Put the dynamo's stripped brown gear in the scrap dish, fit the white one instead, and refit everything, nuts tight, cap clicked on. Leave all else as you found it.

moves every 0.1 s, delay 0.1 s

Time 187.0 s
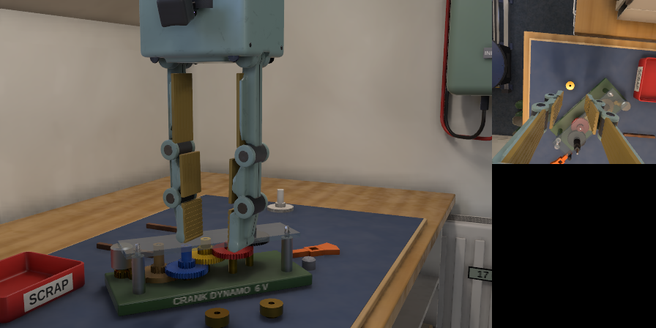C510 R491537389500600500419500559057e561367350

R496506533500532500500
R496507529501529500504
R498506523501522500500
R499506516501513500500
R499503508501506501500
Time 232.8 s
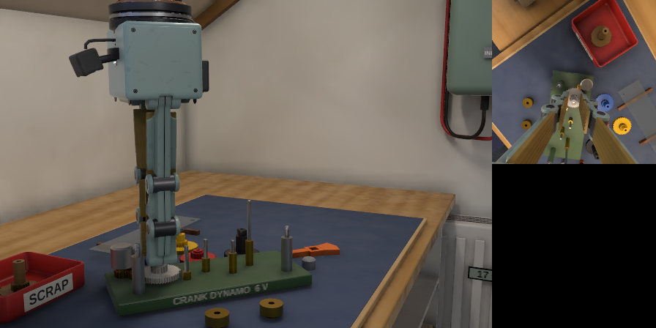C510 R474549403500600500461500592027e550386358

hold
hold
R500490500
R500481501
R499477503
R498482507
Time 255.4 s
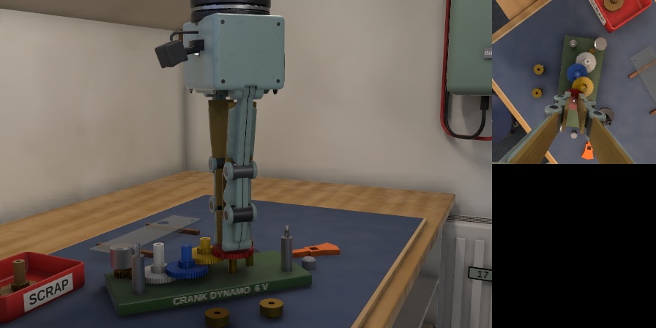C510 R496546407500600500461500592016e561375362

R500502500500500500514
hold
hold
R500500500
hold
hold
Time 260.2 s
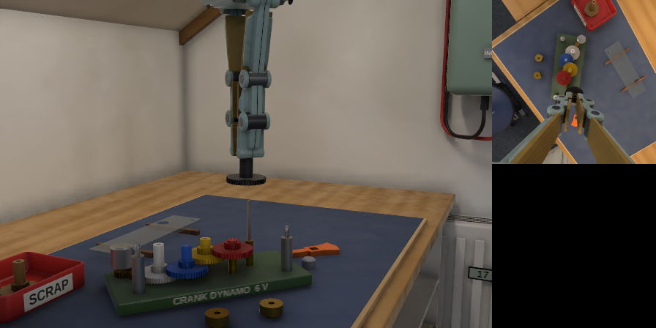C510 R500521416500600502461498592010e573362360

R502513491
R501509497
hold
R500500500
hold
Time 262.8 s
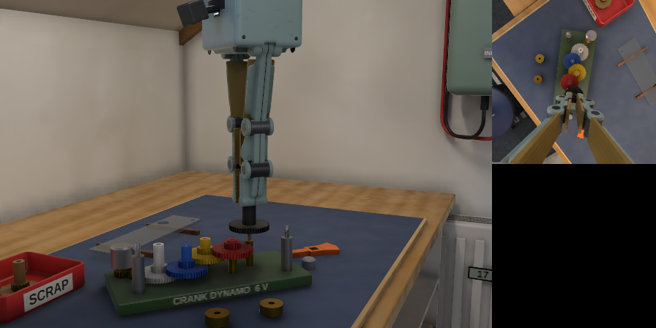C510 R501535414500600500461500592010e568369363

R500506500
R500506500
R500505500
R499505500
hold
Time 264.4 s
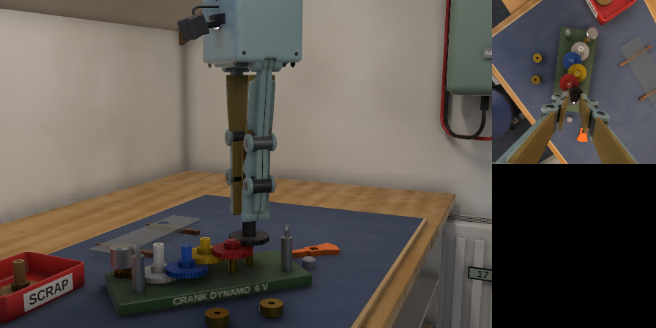C510 R501539414500600500461500592025e568369363

R495473505500498500500
R489476511500494500510
R481487519500489499500
R474499527500486499508
R468512532500483500500
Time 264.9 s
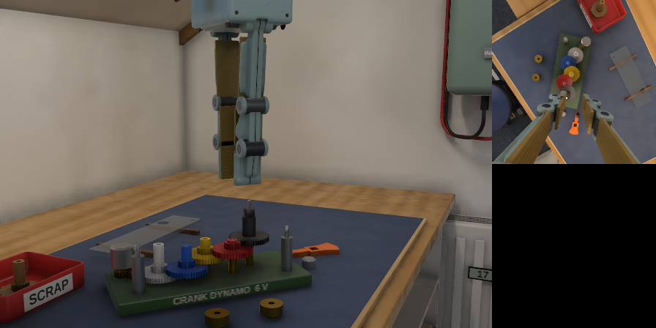C510 R495528420500600500451500587038e567371365

R468517532500482500509
R468522533500482501500
R468526533501483501508
R468528534502483502500
R468529532502483502507
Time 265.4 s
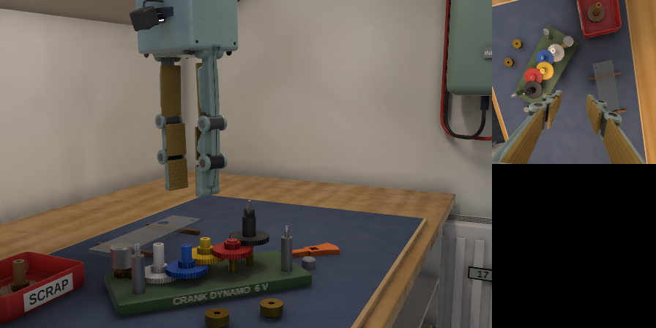C510 R477538437502600499426502567060e555397376

R470529531502484502500
R473529529502485502500
R479524522502489503500
R486518515502493503500
R493509507502496502500
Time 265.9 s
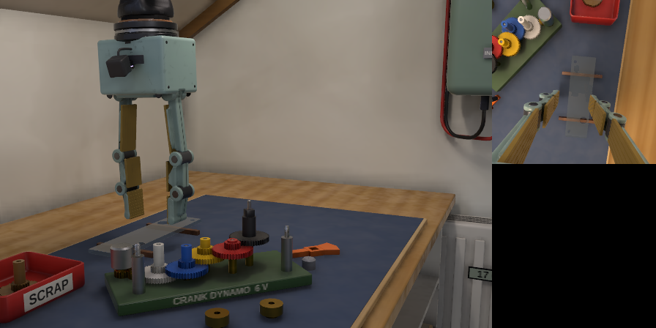C510 R464551450502600499411502546067e547422383

R497504503501499502503
hold
R501500501501500501500
hold
hold
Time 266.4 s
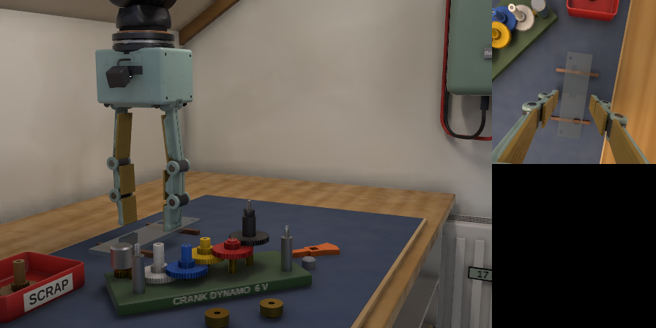C510 R463553451500600500410500544070e548422384

hold
hold
R500505500
R500511500
R499513500
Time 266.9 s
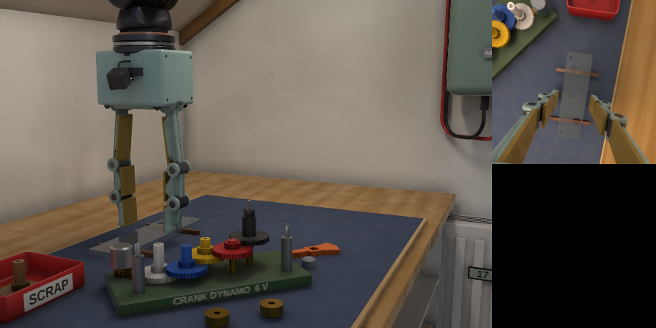C510 R463555451500600500410500544070e547423384

R500509500
R500504500
hold
hold
R500500500500500500476
hold
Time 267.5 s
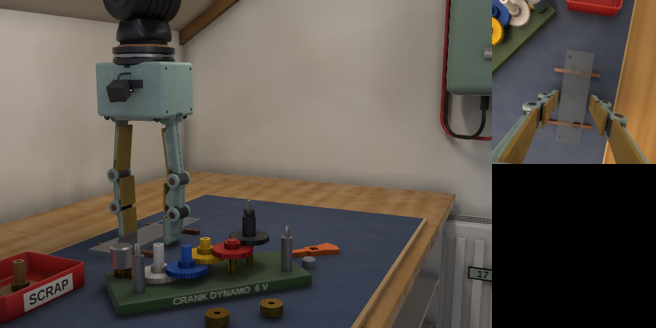C510 R462557451500600500410500544070e547425384

hold
hold
hold
hold
hold
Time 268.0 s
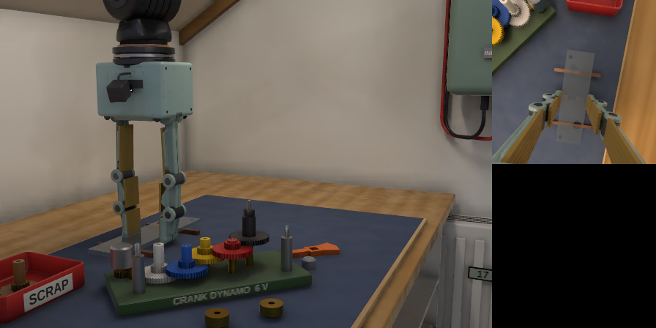C510 R462557451500600500410500544055e547425384

hold
R502492496500502500500
R505483490500504500500
R511474480500508500500
R515472472500512500500
R519472467499515499500
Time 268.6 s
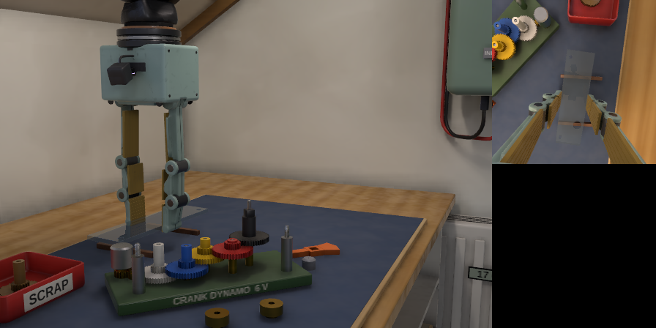C510 R466550446499600501415499552055e549415381

R521472464499516498500
R521475463498516498500
R521477462498516498500
R521479462498517498500
R521481462498517498500
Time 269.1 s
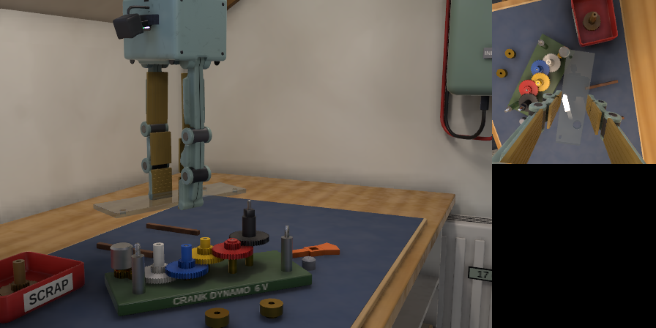C510 R478536424498600502437497577055e558383366

R520483463498516498500
R519487464498516498500
R517493469498514498500
R514499475498511499500
R508507485498506499500
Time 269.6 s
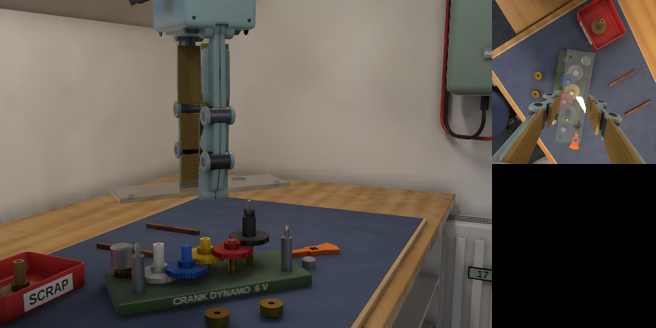C510 R488530407499600502460498591055e564368356

R503511494498503499500
R501509499
R500503500
hold
hold
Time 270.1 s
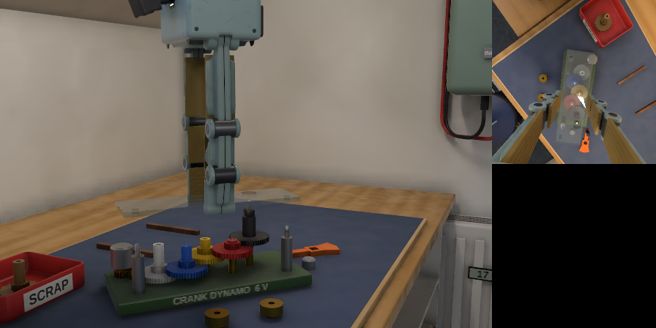C510 R489533405500600500462500593055e563370357

hold
R501501500
R501502500500499500500
R500503500
R500504500
R500506500
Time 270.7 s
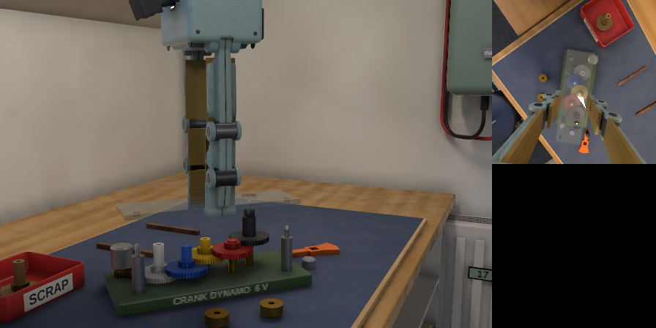C510 R489535405500600500461500592055e562370357

R500506500
R500506500
R500505500
R500505500
R500505500
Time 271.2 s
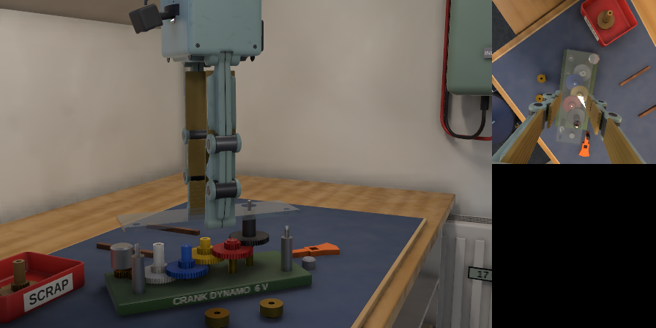C510 R489538405500600500461500592055e561372358

R500505500
R500505500
R500506500
R500506500
R500506500
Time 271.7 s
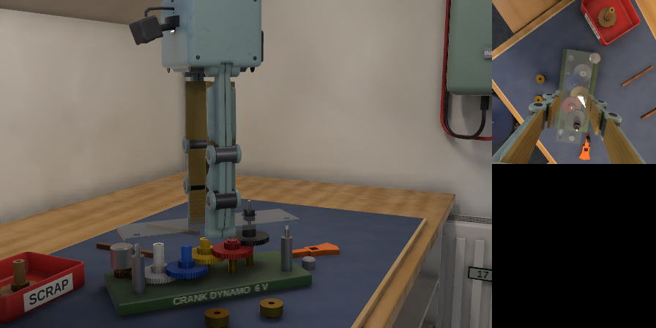C510 R489541405500600500461500592055e560374359

R500505500
R500506500
R500506500
R500505500
R500504500
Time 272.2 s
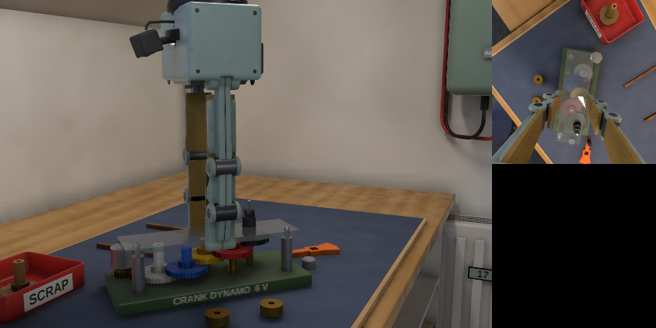C510 R489544405500600500461500592055e559376359

R500503500
hold
hold
R500500500
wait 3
R500500500500500500514
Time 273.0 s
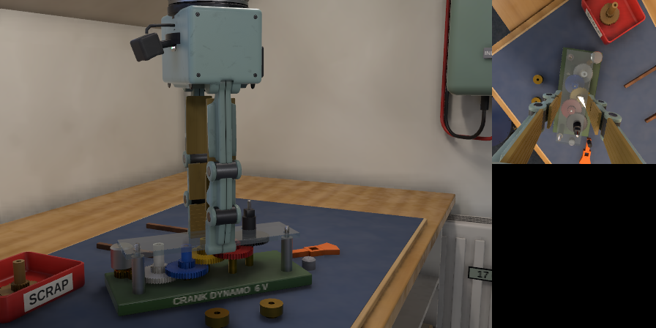C510 R489545405500600500461500592055e559376360

hold
hold
hold
hold
hold
R500493500500494500500
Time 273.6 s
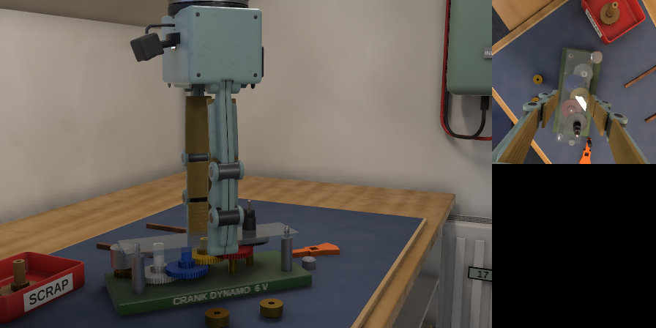C510 R489545405500600500461500592070e559376360

R500484499500487500500
R501476496500479500497
R501475491500473500487
R502480480500469499500
R503489469500467499476
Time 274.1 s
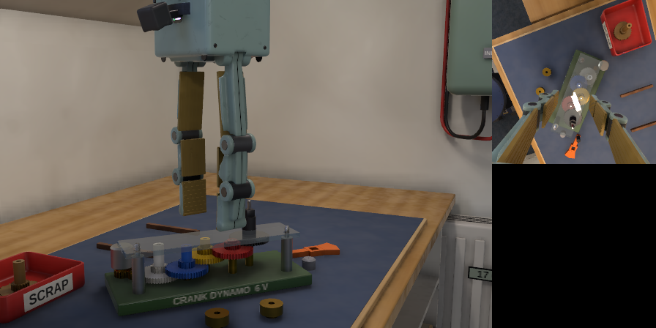C510 R490535402499600500432499573070e563368354

R503501464500466499500
R503510464500465499468
R503519468499465499500
R503525473499465499485
R503530482499466500500
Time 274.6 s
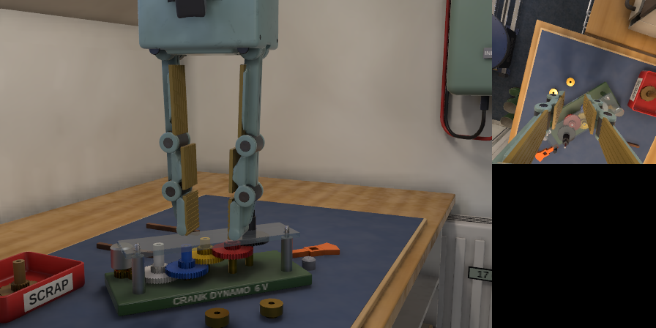C510 R492539384500600501401500516035e559366346

R502532489499469500500
R501527495499477500500
R500518498499485500500
R500509500500493500500
hold
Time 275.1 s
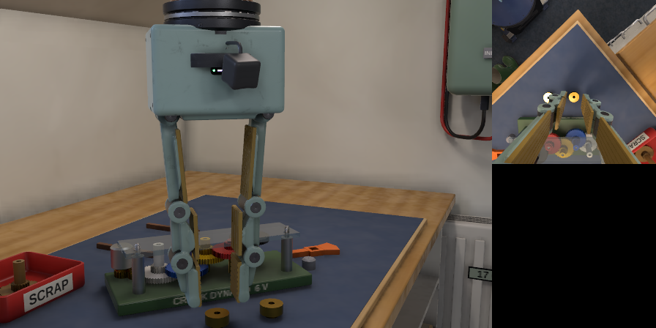C510 R492552380501600500404501472034e554373347

R500500500500500501500
hold
R500500500
hold
hold
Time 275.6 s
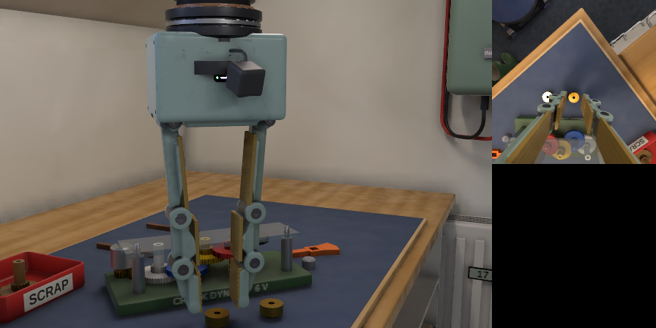C510 R492552380500600500404500472035e554373347

hold
R500499500
hold
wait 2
R500506500
R500512499
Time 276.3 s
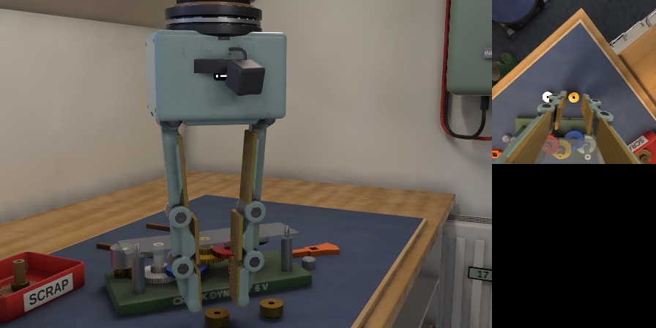C510 R492553380500600500404500472035e554373347

R500514499
R501510499
R500505500
R500502500
hold
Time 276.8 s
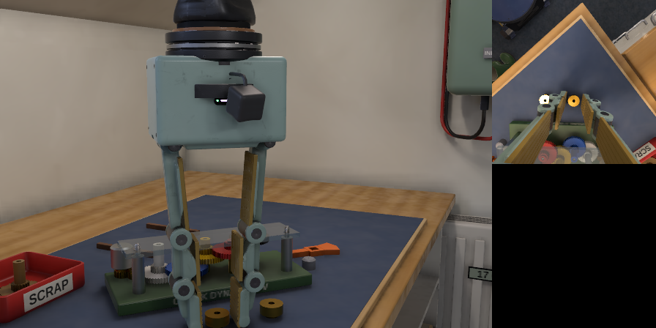C510 R492558380500600500404500472035e552376348

R500499500500500500480
hold
R500500500
hold
hold
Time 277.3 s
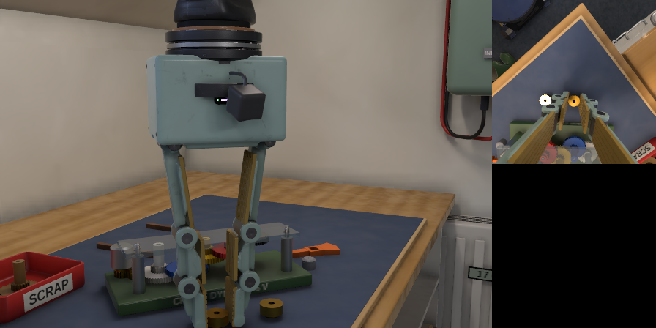C510 R492557380500600500404500472023e552376348

hold
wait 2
R499493500500494500500
R498486501500487500500
R494478503500478500500
R490476506500470499500
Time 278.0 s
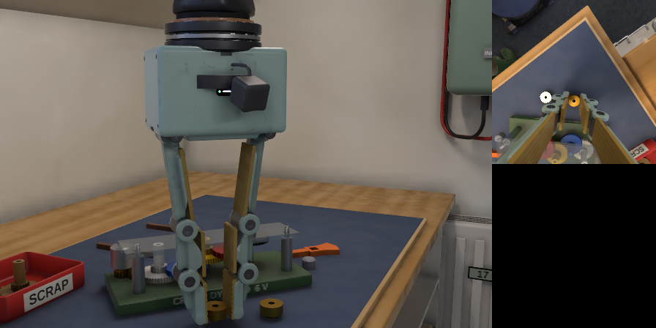C510 R492553380499600500409500459023e554373347

R487475508500466499500
R484476509500465499500
R481478511500465500500
R479480512500465500500
R478482513500465500500
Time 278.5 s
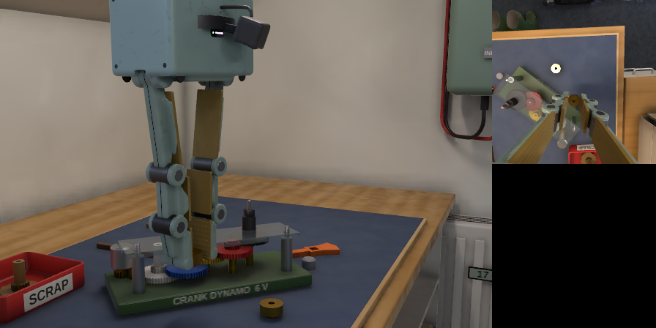C510 R483540385500600500452500412023e555371347

R477486513500466501500
R477492513500467501500
R478499512500468501500
R484507509501476501500
R492511505501485501500
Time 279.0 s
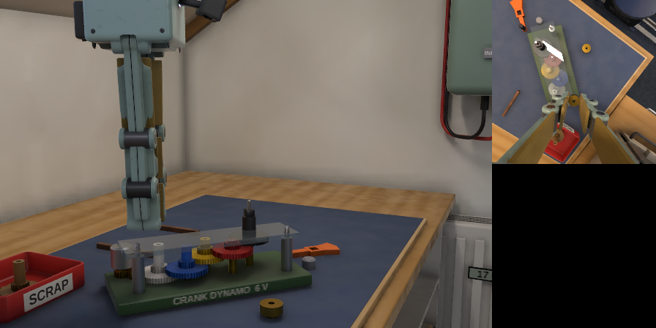C510 R471536391501600499512499401023e551378349

R498507501501493501500
hold
hold
hold
hold
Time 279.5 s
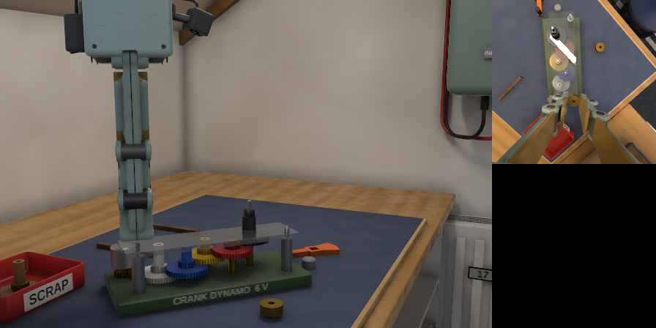C510 R470538392500600500521500402023e551378349

R500501500
R500502500
R500503500
R500504500
R500505500
